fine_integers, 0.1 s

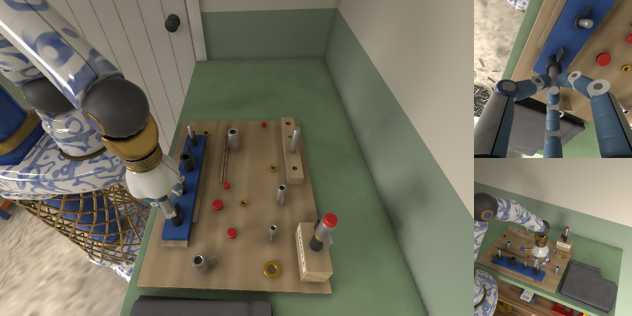R 359 -229 969, -2 1 -100, 100 0 -2, 9, tips 0 -12 146, 12 7 146, -10 6 146. Base. Camera 532 -466 1402, -6 64 -76, 100 4 -4
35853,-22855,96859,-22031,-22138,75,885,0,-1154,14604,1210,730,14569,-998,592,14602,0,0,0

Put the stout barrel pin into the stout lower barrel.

35853,-22863,96842,-22047,-22132,68,973,0,-1276,14616,1328,790,14579,-1112,656,14612,-6,-18,0
